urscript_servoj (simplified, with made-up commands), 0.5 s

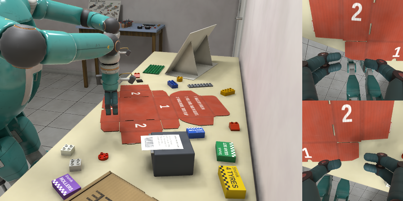R joints 74 63 -70 109 83 -78 149, 437 -195 79, 0 7 -100, 4 -100 -7, 43, tips 0 -31 129, 12 29 131, -12 29 131. L joints 67 54 -59 110 -103 87 -21, 423 150 79, 0 -8 -100, 4 -100 8, 43, tips 0 31 130, 12 -29 131, -12 -29 131. Torso joints 472. Base. Camera 505 -1075 498, 7 91 -40, 100 -7 1
right: servoj([1.2994, 1.1007, -1.2210, 1.8983, 1.4517, -1.3542, 2.6005])
right: rq_move(169)
right: set_thumb([0.000, -0.031, 0.129])
right: set_index([0.012, 0.029, 0.131])
right: set_middle([-0.012, 0.029, 0.131])
left: servoj([1.1779, 0.9464, -1.0296, 1.9280, -1.8020, 1.5247, -0.3612])
left: rq_move(168)
left: set_thumb([0.000, 0.031, 0.130])
left: set_index([0.012, -0.029, 0.131])
left: set_middle([-0.012, -0.029, 0.131])
set_torso([0.472])
set_base([0.000, 0.000, 0.0000])

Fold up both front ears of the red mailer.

right: servoj([1.2014, 1.0106, -1.3047, 1.7972, 1.3154, -1.2375, 2.5879])
right: rq_move(168)
right: set_thumb([0.000, -0.031, 0.130])
left: servoj([1.0696, 0.8859, -1.1083, 1.8208, -1.9424, 1.3947, -0.4231])
set_base([0.000, 0.000, -0.0003])
